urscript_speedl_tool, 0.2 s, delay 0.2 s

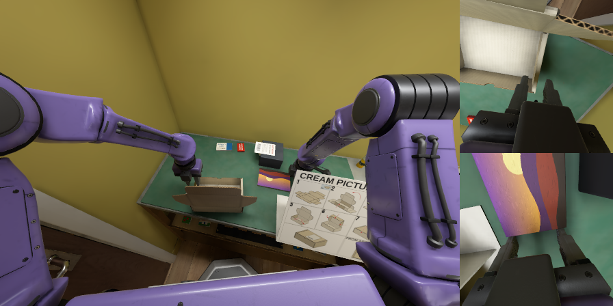R 300 643 358, 1 100 0, 22 0 97, 70. L -149 552 312, 1 100 0, -100 1 4, 30. Base. Head -5 50. Camera 1518, 0 77 64, 100 0 0

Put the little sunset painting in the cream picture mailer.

speedl(in_tool([0.155, 0.002, 0.000, 0.00, 0.00, 0.00]), a=5) # right
rq_move(64) # right
speedl(in_tool([0.000, 0.000, 0.000, 0.00, 0.00, 0.00]), a=5) # left
rq_move(174) # left
set_base([0.000, 0.000, 0.00])
set_head([0.00, 0.00])
